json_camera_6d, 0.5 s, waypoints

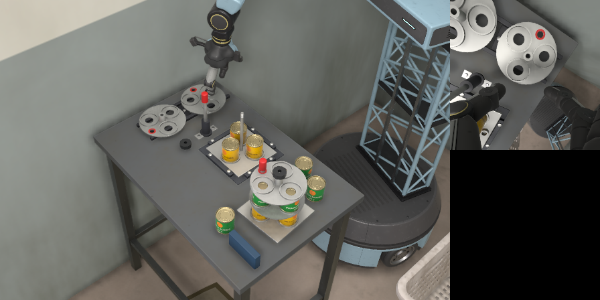R -27 -232 1889, -8 62 78, 40 -70 59, 65, tips 0 -45 176, 30 125 157, 0 43 178, -30 125 157. Base. Camera 1324, 0 -69 -72
{"arm": {"position": [-0.027, -0.232, 1.889], "rotation": [-0.914, -0.360, 0.186, 0.397, -0.699, 0.594], "gripper": 0.065, "thumb": [0.000, -0.045, 0.176], "index": [0.030, 0.125, 0.157], "middle": [0.000, 0.043, 0.178], "ring": [-0.030, 0.125, 0.157]}, "base": [0.000, 0.000, 0.000]}

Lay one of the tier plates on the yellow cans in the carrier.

{"arm": {"position": [-0.076, -0.232, 1.932], "rotation": [-0.906, -0.304, 0.295, 0.422, -0.694, 0.583], "gripper": 0.065, "thumb": [0.000, -0.045, 0.176], "index": [0.030, 0.124, 0.158], "middle": [0.000, 0.044, 0.178], "ring": [-0.030, 0.124, 0.157]}, "base": [0.000, 0.000, 0.000]}
